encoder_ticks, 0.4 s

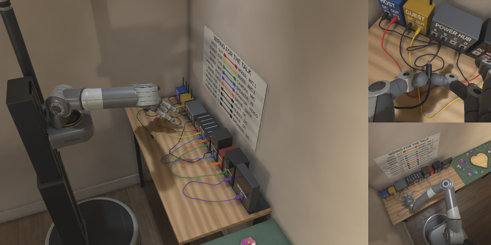R joints 29 81 60 123 53 -71 25, 603 235 121, 63 18 -75, 37 -92 9, 4, tips 0 -16 158, 30 95 176, 0 12 161, -30 94 177. Torso joints 924. Base. Camera 155 -1349 1382, 26 72 -64, 94 -35 -1
2375,2971,2733,3446,2651,1236,2328,4,0,-16,158,30,95,176,0,12,161,-30,94,177,924,0,0,2048

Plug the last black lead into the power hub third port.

2274,3070,2711,3241,2708,1076,2531,0,0,1,146,30,94,176,0,-14,142,-30,93,177,924,0,0,2048
